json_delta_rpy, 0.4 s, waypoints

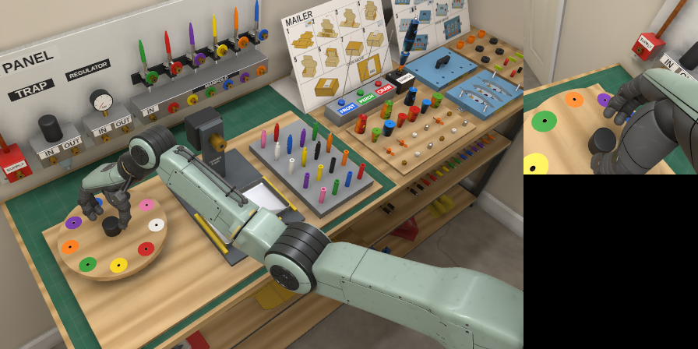R 580 -650 913, 12 12 -99, 67 -74 -1, 55, tips 19 19 148, 31 93 150, 8 93 150, -13 49 80. Base. Camera 517 27 1732, -28 -61 -74, -92 39 3

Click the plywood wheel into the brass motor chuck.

{"arm": {"position": {"x": -0.4, "y": -2.0, "z": -9.8}, "rotation": {"roll": -0.2, "pitch": -0.3, "yaw": -0.2}, "grip": 0.42, "thumb": {"thumb_x": 0.0, "thumb_y": 4.5, "thumb_z": 0.0}, "index": {"index_x": 0.0, "index_y": -3.5, "index_z": 0.0}, "middle": {"middle_x": 0.0, "middle_y": -3.5, "middle_z": 0.0}, "ring": {"ring_x": 0.0, "ring_y": -0.1, "ring_z": -0.2}}, "base": {"forward": 0.1, "left": 0.0, "turn_left": 0.0}}
